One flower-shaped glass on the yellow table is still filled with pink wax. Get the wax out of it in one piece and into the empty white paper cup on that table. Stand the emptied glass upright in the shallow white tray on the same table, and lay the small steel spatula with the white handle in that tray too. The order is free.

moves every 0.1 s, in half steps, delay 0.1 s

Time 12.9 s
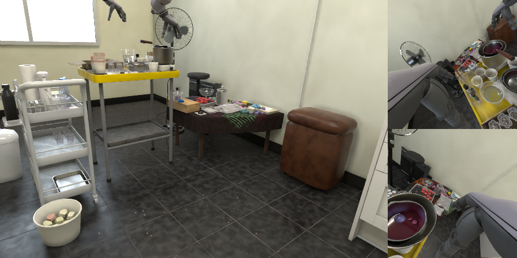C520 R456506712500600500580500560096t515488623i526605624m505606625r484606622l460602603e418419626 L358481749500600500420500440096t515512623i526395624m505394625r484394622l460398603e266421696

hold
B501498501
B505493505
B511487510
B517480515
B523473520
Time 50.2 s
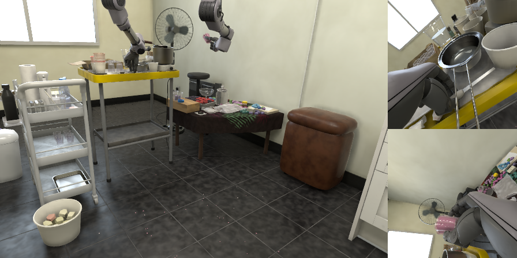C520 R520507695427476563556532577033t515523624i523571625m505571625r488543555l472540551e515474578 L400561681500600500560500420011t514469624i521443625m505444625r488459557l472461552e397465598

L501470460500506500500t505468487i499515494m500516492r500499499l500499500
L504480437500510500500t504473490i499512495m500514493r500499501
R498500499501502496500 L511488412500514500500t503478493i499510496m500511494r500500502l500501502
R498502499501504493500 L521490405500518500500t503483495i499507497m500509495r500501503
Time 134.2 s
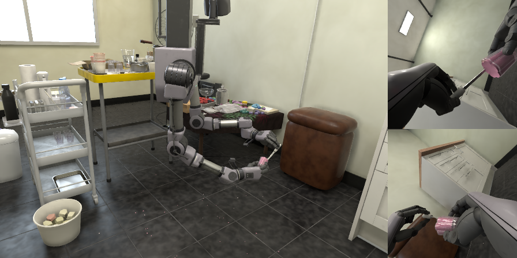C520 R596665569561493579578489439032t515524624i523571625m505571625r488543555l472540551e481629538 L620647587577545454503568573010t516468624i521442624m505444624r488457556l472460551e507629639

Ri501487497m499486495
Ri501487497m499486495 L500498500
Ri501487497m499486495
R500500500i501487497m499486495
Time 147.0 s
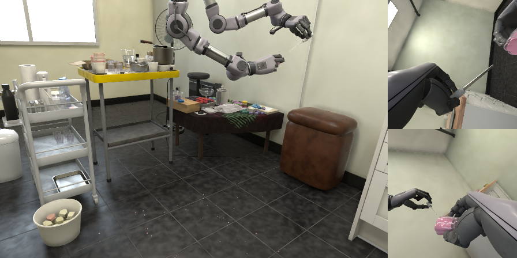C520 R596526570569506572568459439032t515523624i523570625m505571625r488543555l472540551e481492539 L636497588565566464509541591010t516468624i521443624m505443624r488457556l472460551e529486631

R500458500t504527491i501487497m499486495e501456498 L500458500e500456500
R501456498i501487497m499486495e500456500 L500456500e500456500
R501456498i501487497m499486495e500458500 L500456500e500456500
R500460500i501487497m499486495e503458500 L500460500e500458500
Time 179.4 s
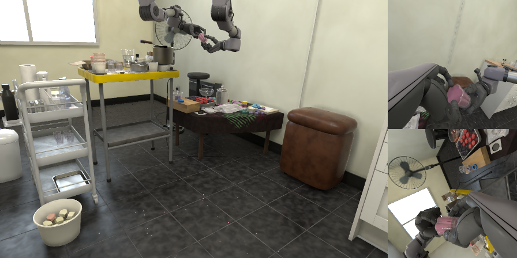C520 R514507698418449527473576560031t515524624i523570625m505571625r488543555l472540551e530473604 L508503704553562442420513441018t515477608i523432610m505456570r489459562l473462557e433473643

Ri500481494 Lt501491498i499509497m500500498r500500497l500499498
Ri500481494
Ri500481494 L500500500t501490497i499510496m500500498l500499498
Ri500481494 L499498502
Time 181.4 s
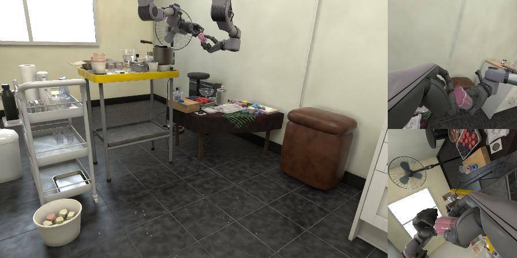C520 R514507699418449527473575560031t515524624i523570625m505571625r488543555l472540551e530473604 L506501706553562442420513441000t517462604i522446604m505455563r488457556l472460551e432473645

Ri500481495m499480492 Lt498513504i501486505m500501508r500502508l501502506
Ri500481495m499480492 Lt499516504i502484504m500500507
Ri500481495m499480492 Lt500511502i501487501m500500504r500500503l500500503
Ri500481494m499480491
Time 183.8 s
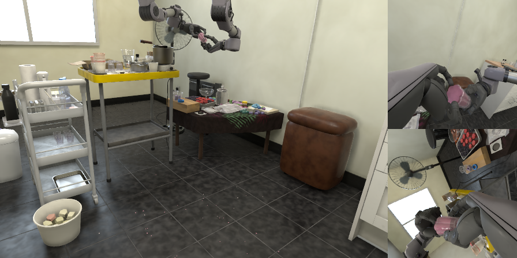C520 R514507699418449527473575560031t515524624i523570625m505571625r488543555l472540551e530473604 L508503704553562442420513441022t515479608i523428609m505457574r489460566l473462559e433473644

Ri500481494m499480491 Lt500493500i499506500
Ri500481494m499480491 Lt500490500i499509500
Ri500481494m499480491 Lt500499500i500501500
Ri500481494m499480491 Lt501498499i500503498m500500498r500500499l500500499
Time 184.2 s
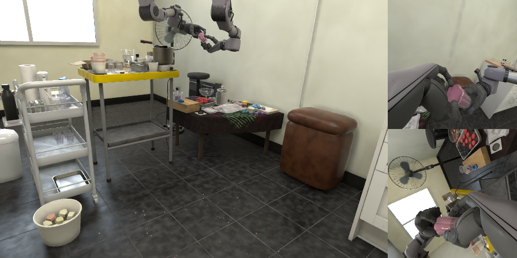C520 R514507698418449527473576560031t515524624i523570625m505571625r488543555l472540551e530473604 L508503704553562442420513441018t515476609i523431611m505457574r489460566l473462559e433473644

Ri500481494m499480491 Lt501498498m500500497r500500498l500500498
Ri500481494m499480491 Lt501495498i500504498r500500497
Ri500481494m499480491 Lt501495499m500500497r500500497l500500498
Ri500481495m499480492 Lm500500497r500500497l500499498
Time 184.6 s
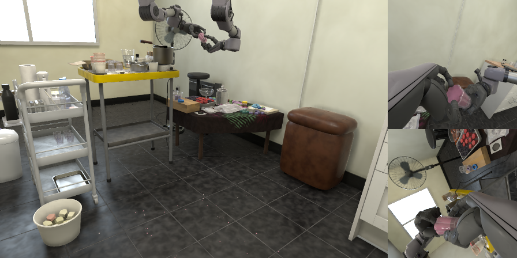C520 R514507699418449527473576560031t515524624i523570625m505571625r488543555l472540551e530473604 L508503704553562442420513441018t515477608i523431609m505457572r489460564l473462558e433473644

Ri500481495m499480492 Lr500499498
Ri500481494m499480491 Lm500500498r500499498l500499498
Ri500481494m499480491 L500500500
Ri500481494m499480491 L499498502
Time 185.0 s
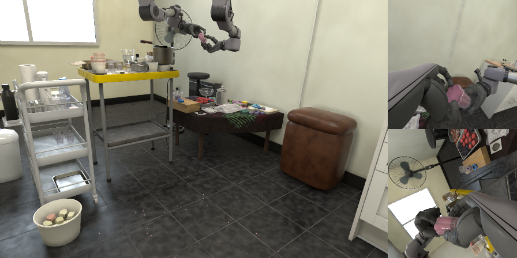C520 R514507699418449527473576560031t515524624i523570625m505571625r488543555l472540551e530473604 L508503704553562442420513441018t515477608i523431609m505457569r489459561l473461555e433473644

Ri500481494m499480491 L498498503
Ri500481495m499480492 L496496505
Rt505537485i500481495m499480492 L496496505
Ri500481494m499480491 L495494506t501494498i500506498m500499498r500499498l500500499
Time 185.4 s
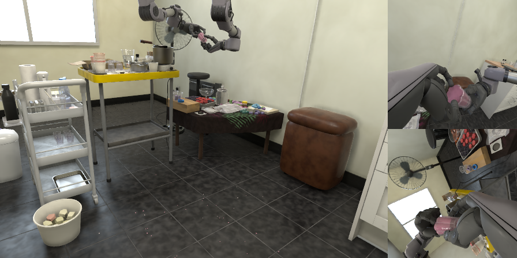C520 R514507699418449527473575560031t515524624i523570625m505571625r488543555l472540551e530473604 L507503705553562442420513441018t515477609i523431609m505457568r488459560l473461555e432473644

Ri500481494m499480491 L495494506t501493498l500500498
Ri500481494m499480491 L495494506t500493498i499505498
Ri500481494m499480491 L495494503t500495499i500504499m500500499
Ri500481494m499480491 L495494503t499505502i500498503m500501508r500502508l500501507
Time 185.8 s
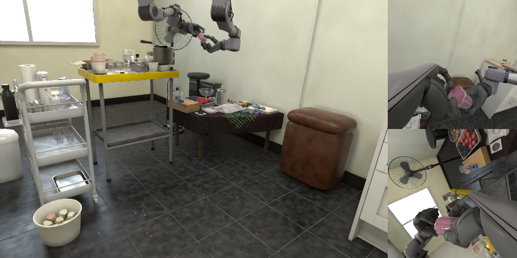C520 R514507699418449527473576560031t515524624i523570625m505571625r488543555l472540551e530473604 L507502706553562442420513441009t516470607i522437607m505456566r488458559l473461553e432473645

Ri500481494m499480491 L496496505t500503502i500500503
Ri500481494 Lt500499502i500501502
Ri500481494
Ri500481494 Lt500496498i500504498r500500499l500501500
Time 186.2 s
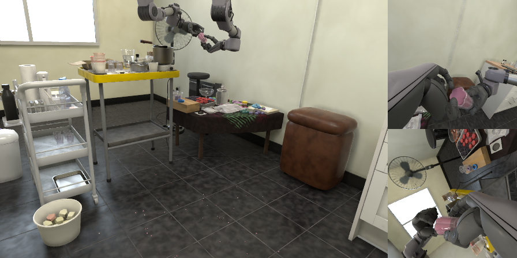C520 R514507699418449527473575560031t515524624i523570625m505571625r488543555l472540551e530473604 L506501706553562442420513441008t516470609i522439610m505457574r489460566l473462560e431473646

Ri500481494 L498496499t500498499i500502499r500500499l500500499
Ri500481494 L494490501499502504500t500506501i501494501
Ri500481494 L494488501501504506500t499514503i501484503
Ri500481494 Lt500517502i502482502r500500501l500500501
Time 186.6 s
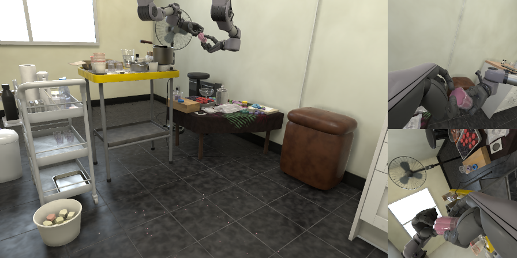C520 R514507699418449527473575560031t515524624i523570625m505571625r488543555l472540551e530473604 L505499706551562441419511442009t516471608i522438609m505457574r489460565l473462559e431473646

Ri500481494 L500496500
Ri500481494 Lt500506500
Ri500481494
Ri500481494 Li500498502m500500501
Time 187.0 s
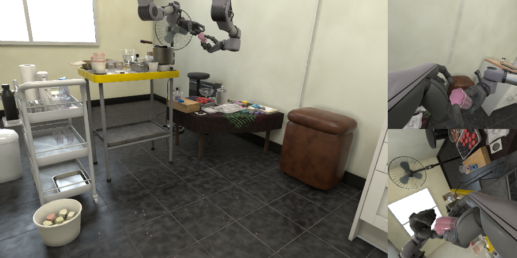C520 R514507699418449527473575560031t515524624i523570625m505571625r488543555l472540551e530473604 L505499706550563441419511443031t516485610i524422611m505457574r489460566l473462560e431473646

Ri500481494 Lt500504506i500494508m500499510
Rt506537484i500481494 Lt500512513i501484514m500489532
Ri500481494 Lt500522513i502479512m500460547
Ri500481494 Lt500522507i501484506m500447540
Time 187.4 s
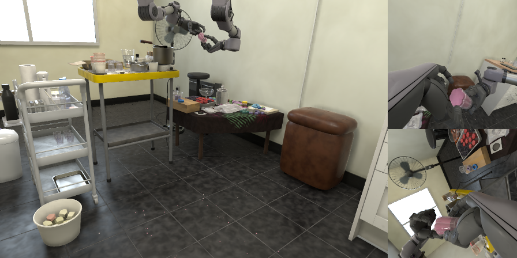C520 R514507699418449527473575560031t515524624i523570625m505571625r488543555l472540551e530473604 L505499706550563441419511443047t515493620i525410623m505453596r489460566l473462560e431473646

Ri500481495m499480492 Li501490500m500453519
Ri500481495m499480492 Lt500506499i500496499m500473503
Ri500481494m499480492 Lt500502499i500497499m500486499
Rt504537485i500481494m499480492
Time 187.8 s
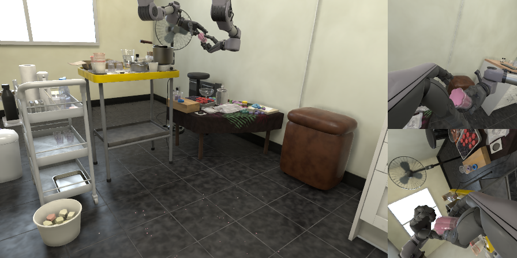C520 R514507699418449527473575560031t516524624i523570625m505571625r488543555l472540551e530473604 L505499706550563441419511443096t515511623i526397625m505401626r489460566l473462560e431473646

Ri500480494m499480491 Lt500497501i500504501m500505500
Ri500481494m499480491 Lt500494501i499508501m500511500
Ri500481494 Lt500490501i499510500m500512500
Ri500481494m499480492 Lt500489501i499510500m500510500
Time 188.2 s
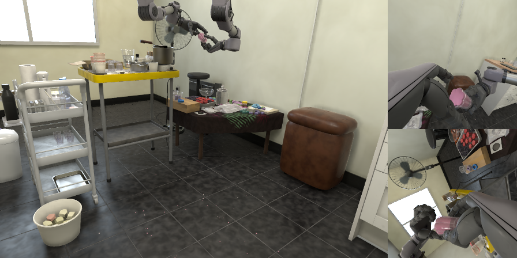C520 R514507699418449527473575560031t515524624i523570625m505571625r488543555l472540551e530473604 L505499706550563441419511443094t515509624i525400626m505401625r489460566l473462560e431473646

Ri500481494m499480492 Lt500489500i499510500m500510500
Ri500481494m499480491 Lt500489500i499510500m500511500
Ri500481494m499480491 Lt500489500i499511500m500511500
Ri500481494m499480491 Lt500489500i499511500m500511500
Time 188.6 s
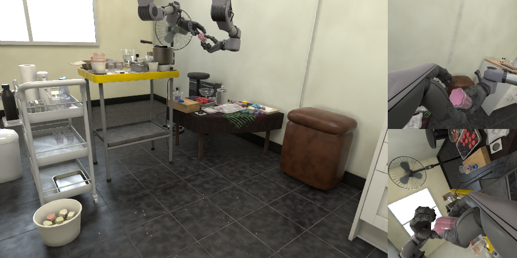C520 R514507699418449527473575560031t515524624i523570625m505571625r488543555l472540551e530473604 L505499706550563441419511443067t515495625i524413626m505414625r489460566l473462560e431473646

Ri500481494m499480491 Lt500489500i499510500m500505500
Ri500481495m499480492 Lt500491500i500505500m500505500
Ri500481495m499480492 Lt500497500i500504500
Ri500481494m499480492 Lt500501500i500501500m500501500
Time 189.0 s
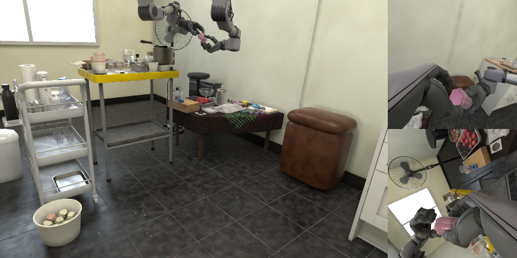C520 R514507699418449527473575560031t515524624i523570625m505571625r488543555l472540551e530473604 L505499706550563441419511443044t515483625i523424626m505424625r489460566l473462560e431473646

Ri500481494m499480491 Lt500495499i500505499m500503499r500500499l500500499
Ri500481494m499480491 Lt500499500i500501500m500501500
Ri500481494m499480491 Lt500496500i500502500m500502500
Ri500481494m499480492 Lt500501500i500498500m500499500
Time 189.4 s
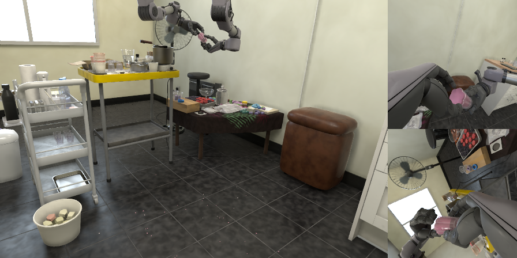C520 R514507699418449527473575560031t515524624i523570625m505571625r488543555l472540551e530473604 L505499706550563441419511443037t515479624i523428625m505427625r489460566l473462559e431473646

Ri500481494m499480492 Lm500499500r500500501l500500501
Ri500481494m499480492
Ri500481494m499480491
Rt504537485i500481494m499480491
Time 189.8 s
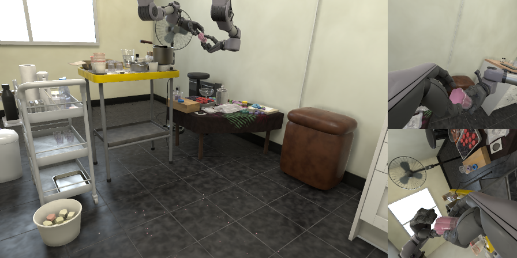C520 R514507699418449527473575560031t515524624i523570625m505571625r488543555l472540551e530473604 L505499706550563441419511443039t515480624i523426625m505426625r489460566l473462560e431473646

Ri500481494m499480491
Ri500481494m499480491
Ri500481494m499480491
Ri500481495m499480492 L501502498
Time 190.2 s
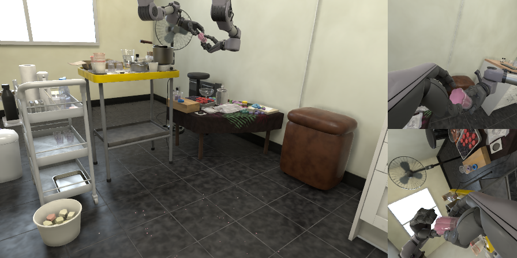C520 R514507699418449527473575560031t515524624i523570625m505571625r488543555l472540551e530473604 L505499706550563441419511443040t515480624i523426625m505426625r489460566l473462560e431473646

Ri500481495m499480492 L504504495
Ri500481494m499480491 L505506494
Ri500481494m499480491 L505506494
Ri500481494m499480491 L504506495
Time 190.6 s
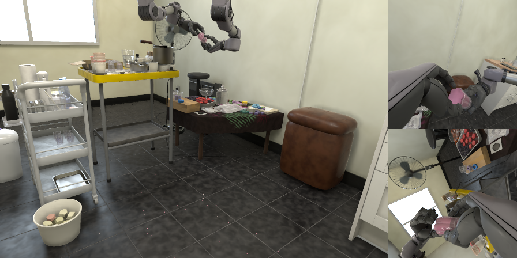C520 R514507699418449527473575560031t515524624i523570625m505571625r488543555l472540551e530473604 L505499706550563441419511443040t515480624i523426625m505426625r489460566l473462560e432473646

Ri500481494m499480491
Rt505537485i500481494m499480491
Ri500481494m499480491
Ri500481494m499480492
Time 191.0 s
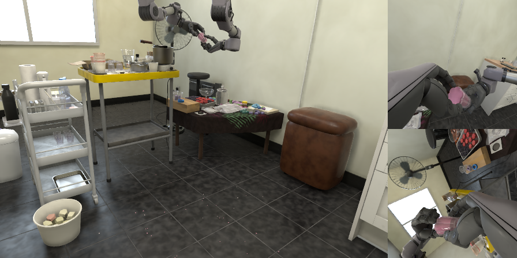C520 R514507699418449527473575560031t515524624i523570625m505571625r488543555l472540551e530473604 L506500705550563441419511443040t515480624i523426625m505426625r489460566l473462560e432473645

Ri500481494m499480492
Ri500481494m499480491
Ri500481494m499480491 Lt500497500i500502500m500503500
Ri500481494m499480491 Lt500494500i499506500m500506500
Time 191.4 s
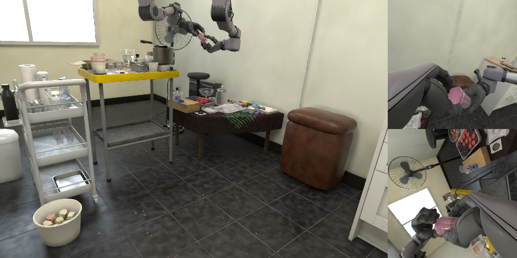C520 R514507699418449527473575560031t515524624i523570625m505571625r488543555l472540551e530473604 L506500705550563441419511443040t515480624i523426625m505426625r489460566l473462560e432473645

Ri500481494m499480491 Lt500490500i499509500m500509500
Ri500481494m499480492 Lt500496500i500504500m500499500
Ri500481494m499480492 Lt499500500i500501500m500501499
Ri500481494m499480492 Lt501488497i500506498m500507497r500500498l500500499
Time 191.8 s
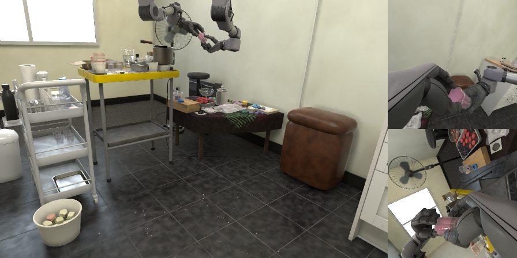C520 R514507698418449527473576560031t515524624i523570625m505571625r488543555l472540551e530473604 L506500705550563441419511443032t515477625i523430626m505429626r489460566l473462560e432473645

Ri500481494m499480491 Lt502475492i499513496m500514495r500500497l500500497
Rt506537485i500481494m499480491 Lt503469489i499516495m500517494
Ri500481494m499480492 Lt503469488i499516495r500500497
Ri500481494m499480492 Lt505468488i499518495m500518493r500500497l500500498
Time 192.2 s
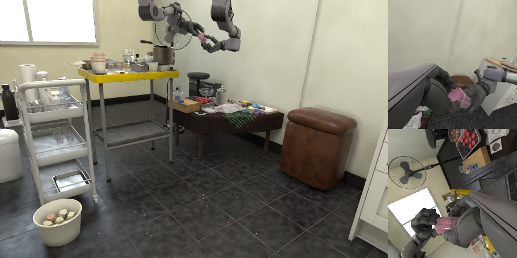C520 R514507698418449527473576560031t515524624i523570625m505571624r488543555l472540551e530473604 L506500705550563441419511443027t514473623i522431625m505430625r489460564l473462558e432473645

Ri500481494m499480492 Lt505469488l500500498
Ri500481494m499480492 Lr500500497l500500498
Ri500481494m499480492 Lt504472489i499517495m500517493l500500498
Ri500481494m499480492 Lt504478492i499514496m500515494r500499497l500499498
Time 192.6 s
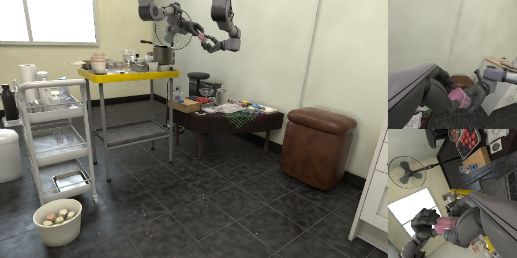C520 R514507698418449527473576560031t515524624i523570625m505571624r488543555l472540551e530473604 L506500705550563441419511443026t514471624i522431625m505430625r489460561l473462555e432473645

Ri500481494m499480492 L500500500t503483495i499511497m500512496l500499498
Ri500481494m499480492 Lt503489497i499508498m500509497r500499499
Ri500481494m499480492 L499498502t502492498i499507498m500508497r500499501
Ri500481494m499480492 L498498503
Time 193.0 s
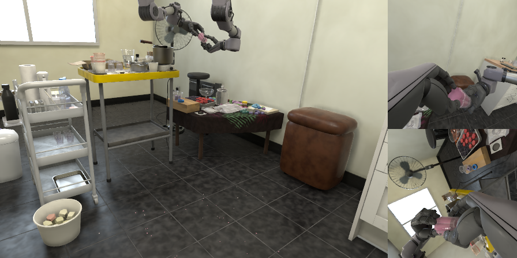C520 R514507698418449527473575560031t515524624i523570625m505571624r488543555l472540551e530472604 L506500705550563441419511443027t515473624i522431625m505430625r488459558l473461553e432473645

Ri500481494m499480492 L498496503t501497499i500503499m500504498r500500502l500500502
Ri500481494m499480492 L496496505m500503499r500501503
Ri500481494m499480492 L496496505t501496500i500504500m500502500l500501503
Ri500481494m499480492 L496496505t500496500m500503500
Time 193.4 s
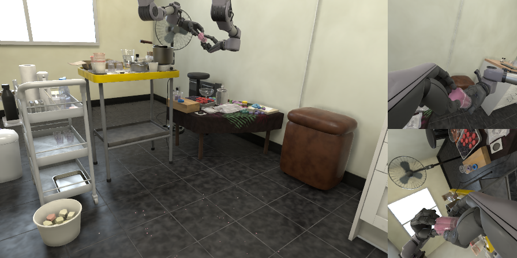C520 R514507699418449527473575560031t515524624i523570625m505570624r488543555l472540551e530473604 L505499706550563441419511443023t516471623i522434624m505432624r489459561l473461555e431473646

Ri500481494m499480492 L496494505t500496500i500502500m500503500
Ri500481494m499480492 L496494505t500495499i500503500m500504500
Ri500481494m499480492 L498496503t499502501i500500501m500500501r500501504l500500504
Ri500481494m499480492 L499498502t500496499i500502499m500502499l500500503
